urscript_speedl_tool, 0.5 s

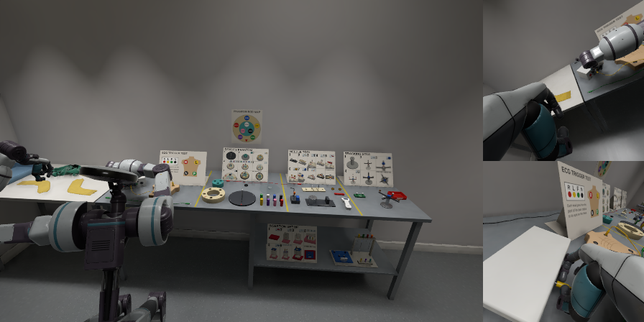R -902 911 1656, -19 96 22, 91 8 41, 0, tips 24 44 133, 35 69 138, 9 56 79. L -1144 614 1198, 0 100 0, 12 0 -99, 9, tips 24 -37 133, 26 -79 135, 8 -54 93. Base. Camera 949, 0 38 93, 100 -1 0

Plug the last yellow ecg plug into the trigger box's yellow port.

speedl(in_tool([0.014, 0.000, 0.003, 0.00, 0.00, 0.00]), a=5) # right
rq_move(255) # right
set_thumb([-0.002, 0.001, -0.001]) # right
set_index([0.000, 0.000, 0.000]) # right
set_middle([0.000, 0.000, 0.000]) # right
speedl(in_tool([0.000, 0.000, 0.000, 0.00, 0.00, 0.00]), a=5) # left
rq_move(236) # left
set_thumb([0.000, 0.000, 0.000]) # left
set_index([0.000, 0.000, 0.000]) # left
set_middle([0.000, 0.000, 0.000]) # left
set_base([-0.001, 0.000, -0.001])
